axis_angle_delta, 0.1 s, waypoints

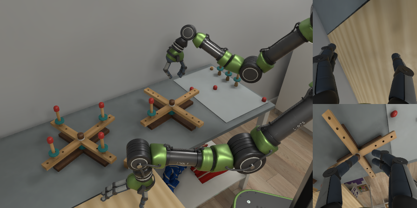R 669 -248 214, -5 -3 -100, -82 -57 6, 32, tips 0 -25 145, 12 24 146, -12 24 146. L 673 472 135, 49 20 -85, -78 -33 -53, 126, tips 0 75 145, 12 -74 147, -12 -74 147. Base. Camera 398 1017 1033, 22 -76 -62, -96 -29 1

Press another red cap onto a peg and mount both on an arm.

right position: -4.8 -11.9 -4.0; rotation: 0.59 -0.68 -0.44 1.6; gripper: 3.1; thumb: 0.0 0.0 0.0; index: 0.0 0.0 0.0; middle: 0.0 -0.1 0.0
left rotation: -0.36 0.17 -0.92 0.5
base: 0.0 0.0 0.0
